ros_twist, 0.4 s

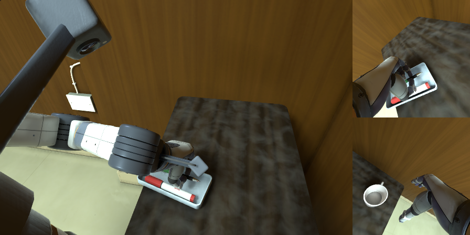R 562 113 1118, 0 0 -100, 100 0 0, 96, tips 15 -12 123, 21 106 124, 4 106 125, -13 107 122, -28 104 102. L 472 418 858, 12 -3 -99, -22 -98 1, 0, tips 17 -35 106, 19 -55 108, 6 -45 65, -10 -42 57, -22 -41 52. Camera 544 109 1313, -20 74 -64, 97 22 -6

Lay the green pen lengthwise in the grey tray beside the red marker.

right_twist: {linear: {x: 0.000, y: 0.000, z: 0.000}, angular: {x: 0.00, y: 0.00, z: 0.00}}
right_gripper: {position: 0.096}
right_thumb: {thumb_x: 0.000, thumb_y: 0.000, thumb_z: 0.000}
right_index: {index_x: 0.000, index_y: 0.000, index_z: 0.000}
right_middle: {middle_x: 0.000, middle_y: 0.000, middle_z: 0.000}
right_ring: {ring_x: 0.000, ring_y: 0.000, ring_z: 0.000}
right_little: {little_x: 0.000, little_y: 0.000, little_z: 0.000}
left_twist: {linear: {x: 0.001, y: 0.001, z: -0.035}, angular: {x: 0.00, y: 0.00, z: 0.02}}
left_gripper: {position: 0.000}
left_thumb: {thumb_x: 0.000, thumb_y: 0.000, thumb_z: 0.000}
left_index: {index_x: 0.000, index_y: 0.000, index_z: 0.000}
left_middle: {middle_x: 0.000, middle_y: 0.000, middle_z: 0.000}
left_ring: {ring_x: 0.000, ring_y: 0.000, ring_z: 0.000}
left_little: {little_x: 0.000, little_y: 0.000, little_z: 0.000}
